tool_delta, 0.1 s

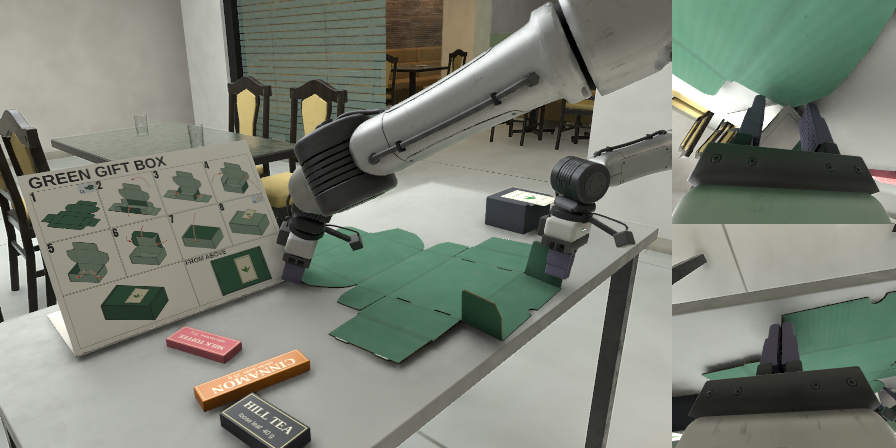R 402 420 902, -12 99 -2, -67 -10 -73, 2. L -96 429 966, -29 90 31, -16 27 -95, 44. Base. Camera 458, -1 33 94, 100 3 0

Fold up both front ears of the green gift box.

R501499500501500500501 L499500501500500500499 B500500500
